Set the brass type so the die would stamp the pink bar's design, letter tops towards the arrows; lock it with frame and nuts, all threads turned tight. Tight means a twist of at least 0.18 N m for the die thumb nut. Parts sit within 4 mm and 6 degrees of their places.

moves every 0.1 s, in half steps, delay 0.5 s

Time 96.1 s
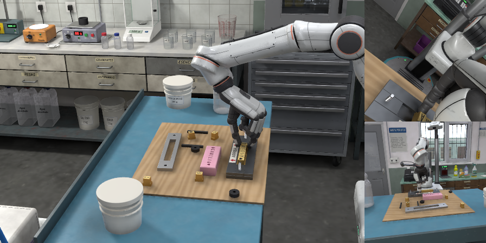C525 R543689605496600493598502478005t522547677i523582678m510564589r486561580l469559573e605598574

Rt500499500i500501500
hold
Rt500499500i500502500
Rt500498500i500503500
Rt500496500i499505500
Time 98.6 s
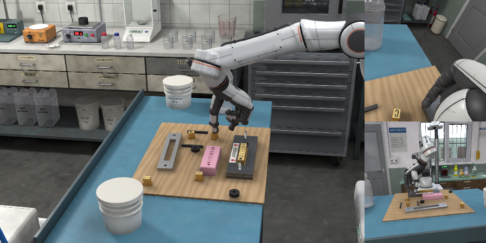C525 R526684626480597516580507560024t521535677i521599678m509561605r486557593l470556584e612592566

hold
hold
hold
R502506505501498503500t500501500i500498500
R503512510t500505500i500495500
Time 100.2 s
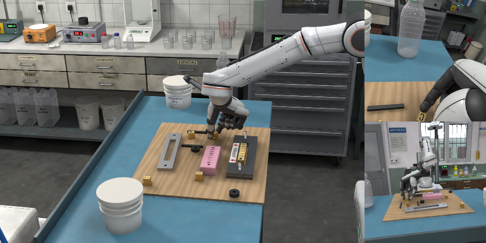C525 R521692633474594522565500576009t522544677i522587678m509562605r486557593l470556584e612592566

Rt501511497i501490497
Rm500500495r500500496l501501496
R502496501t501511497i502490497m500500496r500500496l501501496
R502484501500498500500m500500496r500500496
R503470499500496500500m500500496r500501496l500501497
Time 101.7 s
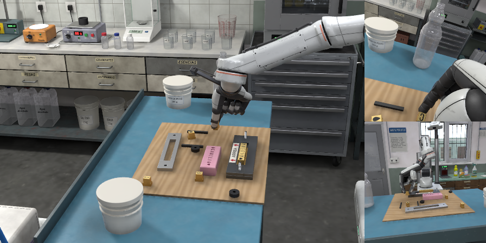C525 R523682631474596514535496594004t521547676i523583678m510562591r486558581l469558573e627586563

R515498489504456501500
R515498489501468503500
R515498489501476503500
R513498488499480502500
R513498488499484502500
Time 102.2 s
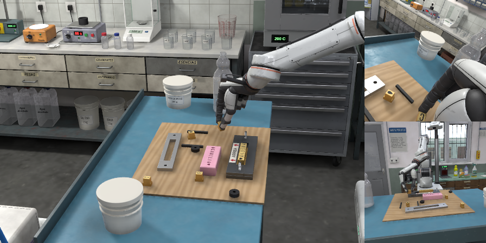C525 R527681627473596501468490594005t521547676i523583678m510564589r485561579l469559572e648582557

R513498488499486502500
R514500486500488500500t502511498
R513498488500488500500
R513500488500488500500
R513500488499488502500
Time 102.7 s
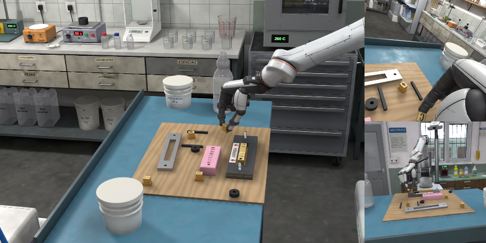C525 R530681624472596495444487582005t521547676i523583678m510564589r485561579l469559572e654582555

R514498486497488501500
R514498486497488501500
R514500486499486502500
R513500488499486502500
R513498488499484502500
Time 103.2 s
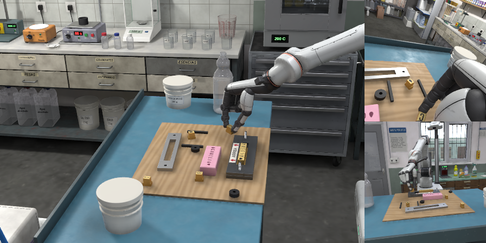C525 R534681620472596493435487575005t522547677i523583678m510564589r485561579l469559572e657582552

R513498488497482501500
R513498488497482501500
R513500488499480504500
R513500488499476504500
R513500490498472506500
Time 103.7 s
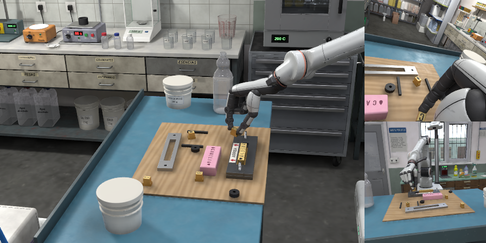C525 R538681617472595489426486566005t522547677i523583678m510564589r485561579l469559572e660582550

R513500490498468506500
R513502490497466507500
R512504492497468507500
R511506494499470508500
R507502494500478506500
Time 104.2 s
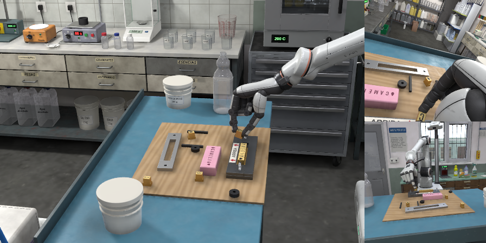C525 R541681613472595483416485553005t522547677i523583678m510564589r485561579l469559572e659582549

R503500497499486504500
R503500499
hold
hold
R503500499
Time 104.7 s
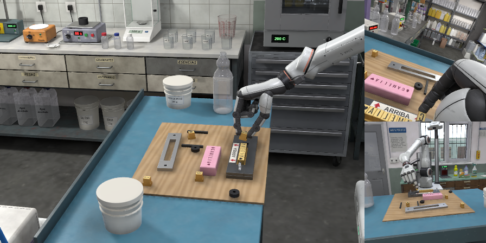C525 R544682610472592473406479527005t522547677i523583678m510564589r485561579l469559572e654582554

R501504498500502500500
R501508498501504498500
R501510498
R500510500
R502510501
R501508498
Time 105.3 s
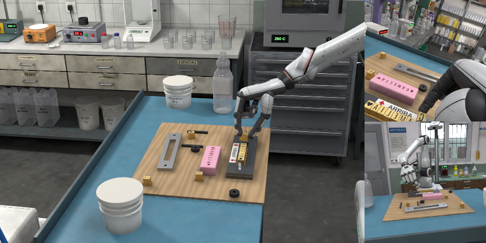C525 R544682610472592471405478521005t522547677i523583678m510564589r485561579l469559572e652582556

R501508498
R501508498
R503510499
hold
R504502500499502497500
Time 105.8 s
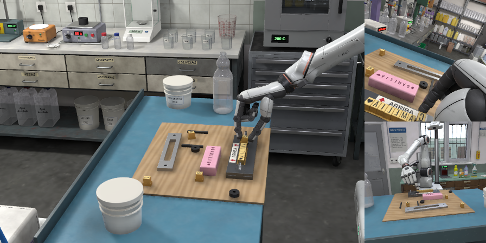C525 R544685609473592472405479522005t522547677i523583678m510564589r485561579l469559572e652582557

R503502499499500491500
R498504499499500487500
R493506501499500482500
R493504501497500481500
R491502501497500481500
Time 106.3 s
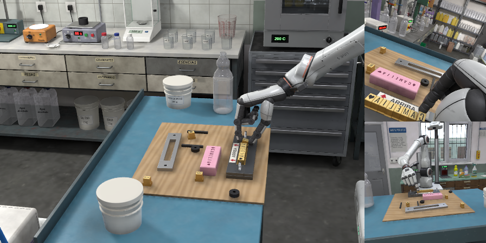C525 R544687609473592472405479522005t522547677i523583678m510564589r485561579l469559572e651582557

R492502499497500481500
R494502500498500488500
hold
R500500500500500500500
hold
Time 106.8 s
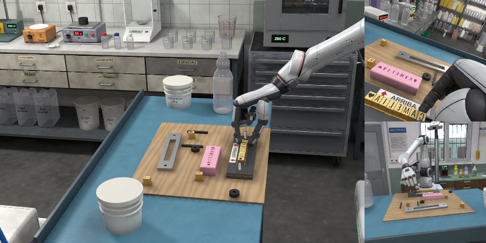C525 R544689609486594469403493523005t522548677i523583678m510564589r485561579l469559572e648582560

Rt502509497i501491497
Rt501504499i500496499
Rt500499500i500501500
Rt500499500
Rt500498500i500502500
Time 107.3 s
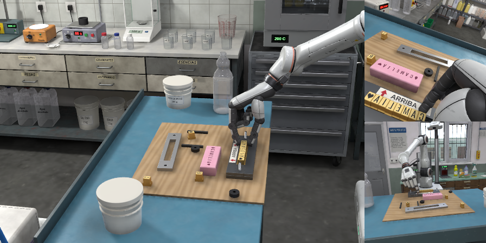C525 R543689609494595468403501523005t522548677i523583678m510564589r485561579l469559572e646582562

Rt500497500i500502500
Rt500495500i500505499m500500501r500500501l500500501
R503500499t499495500i499505499m500501505r500499502l500499502
Rt499496500i499503500m499498509r500497509l501497507
Rt499497500m500495509r500498506l501498505
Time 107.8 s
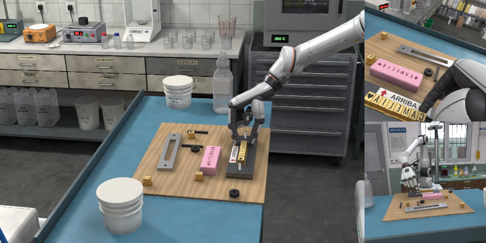C525 R543689609493595468403501523007t522547677i523585679m510564589r485561579l469559572e646582562

Rt498495500i499502500m499498508r501496506l501498508
R500490500t498489500i499508500m500502505r500498505l501499506
R497478501502498501500t499488500m499502505r500498504l501499505
R487466506510494502500t500495500i500505500r500500503
R473458513519490506500t501502500i500501500r500501502
